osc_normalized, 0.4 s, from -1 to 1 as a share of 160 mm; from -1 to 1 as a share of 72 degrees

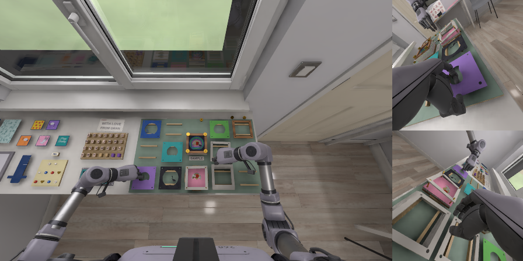R 315 -136 86, -1 2 -100, -2 100 2, 26, tips 15 27 125, 22 67 125, 5 67 126, -11 40 66, -27 38 59. L 240 341 17, 0 0 -100, -18 98 0, 14, tips 16 -25 108, 23 -65 109, 5 -44 68, -11 -40 60, -27 -38 55. Base. Head 0 69. Camera 216 0 814, 36 0 -93, 0 -100 0

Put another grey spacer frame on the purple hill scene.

[0.326, -0.316, -0.114, -0.013, -0.006, -0.016, 0.47, 0.000, 0.000, 0.000, 0.000, 0.000, 0.000, 0.000, 0.000, 0.000, 0.000, 0.000, 0.000, 0.000, 0.000, 0.000, 0.000, 0.000, 0.000, 0.000, 0.000, 0.000, 1.00, 0.000, 0.000, 0.000, 0.000, 0.000, 0.000, 0.000, 0.000, -0.013, 0.000, 0.000, 0.000, 0.000, -0.006, -0.007, 0.000, 0.000, 0.000, 0.000, 0.000]
